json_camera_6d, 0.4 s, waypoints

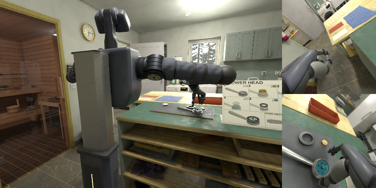R 440 76 1038, 3 99 16, 83 -12 55, 88, tips 15 -6 124, 24 98 127, 6 96 125, -10 40 66, -21 40 59. L -284 -178 1253, 3 99 16, -34 16 -92, 0, tips 33 -78 95, 29 -110 122, 5 -40 64, -10 -38 59, -22 -37 55. Base. Camera 345, -3 -99 -16
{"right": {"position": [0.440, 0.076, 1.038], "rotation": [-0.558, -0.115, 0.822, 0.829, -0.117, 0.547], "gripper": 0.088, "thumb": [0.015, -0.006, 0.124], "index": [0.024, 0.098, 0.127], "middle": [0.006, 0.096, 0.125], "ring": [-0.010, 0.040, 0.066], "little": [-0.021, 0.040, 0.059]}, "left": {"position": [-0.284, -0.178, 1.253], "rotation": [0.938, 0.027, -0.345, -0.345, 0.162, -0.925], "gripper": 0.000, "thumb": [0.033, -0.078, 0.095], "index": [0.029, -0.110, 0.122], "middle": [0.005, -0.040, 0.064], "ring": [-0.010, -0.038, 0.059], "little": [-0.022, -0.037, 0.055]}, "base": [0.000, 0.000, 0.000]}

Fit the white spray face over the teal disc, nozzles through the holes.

{"right": {"position": [0.394, 0.067, 1.100], "rotation": [-0.577, -0.113, 0.809, 0.816, -0.120, 0.565], "gripper": 0.066, "thumb": [0.015, 0.007, 0.124], "index": [0.024, 0.087, 0.125], "middle": [0.006, 0.086, 0.125], "ring": [-0.010, 0.040, 0.066], "little": [-0.021, 0.039, 0.059]}, "left": {"position": [-0.284, -0.178, 1.254], "rotation": [0.938, 0.026, -0.345, -0.345, 0.162, -0.925], "gripper": 0.000, "thumb": [0.033, -0.078, 0.095], "index": [0.029, -0.110, 0.122], "middle": [0.005, -0.040, 0.064], "ring": [-0.010, -0.038, 0.059], "little": [-0.021, -0.037, 0.055]}, "base": [0.000, 0.000, 0.000]}
